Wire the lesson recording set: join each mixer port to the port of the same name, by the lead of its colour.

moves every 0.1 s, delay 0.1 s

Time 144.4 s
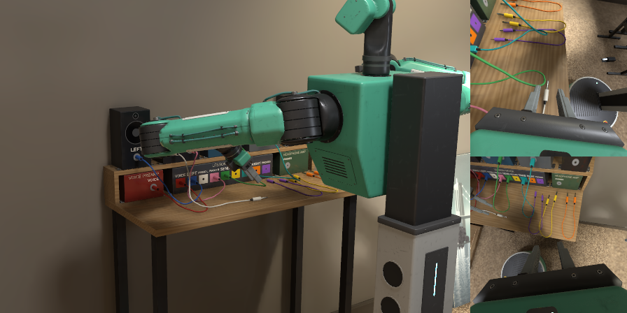C513 R607592792462588528558500581036e718565771 L518642769557577530546500411034e448586670

hold
hold
L500510499
L500521499500499500500
L501528500
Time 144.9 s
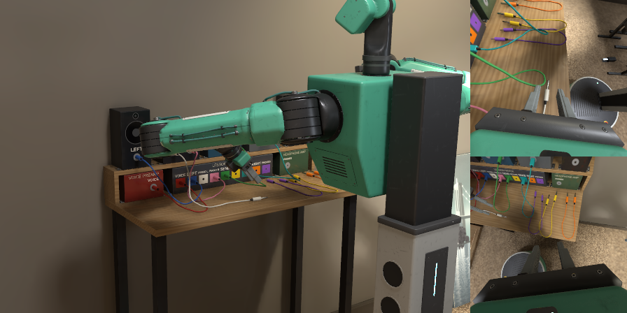C513 R607592792462588528558500581036e718565771 L518644769557577530546500411034e448587670

L501529500500499500500
L500526499500499500500
L499519499e503508502
L500510499
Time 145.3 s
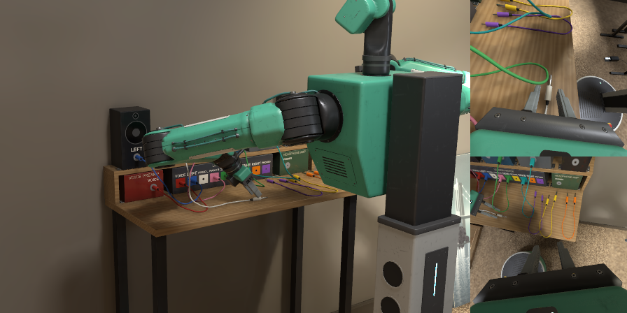C513 R607592793462588528558500581036e718565771 L518657769556577530547499412034e450594670

L500503499
L500500499
L500500498
hold
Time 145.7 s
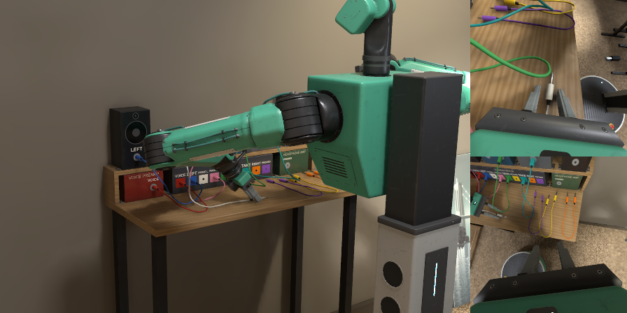C513 R607592792462588528558500581036e718565771 L518660769556577530548500412034e450594671

hold
L500499499500500500466
hold
hold
hold
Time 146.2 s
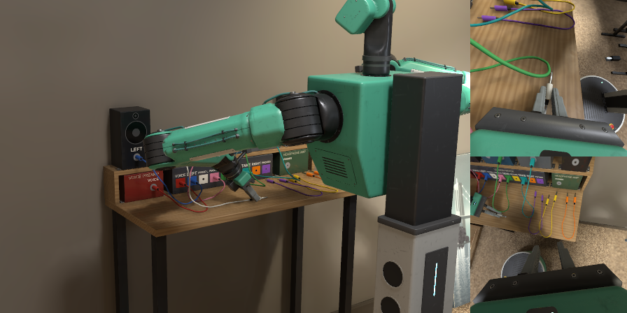C513 R607592792462588528558500581036e718565771 L518660769556577530548500412013e450595670

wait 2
L498498498
L489490493
L480479487501499500500
L478465485500496500500
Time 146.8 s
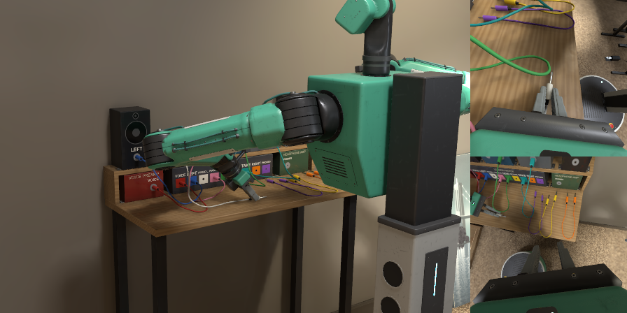C513 R607592793462588528558500581036e718565771 L516658768556577530548500412012e449594669

L483456486500492500500e487474478
L492458488500483500500
L500464489500473500500
L503469489500469501500
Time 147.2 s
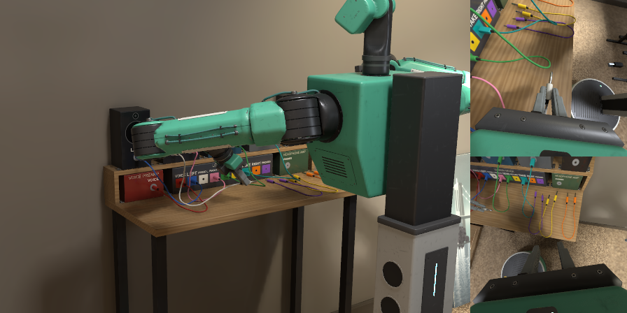C513 R606592792462588528558500581036e718565771 L509642763551577539560500420012e444583658

L504472489499469501500
L504474490499468500500
L503475490500467500500
L501475490501467500500
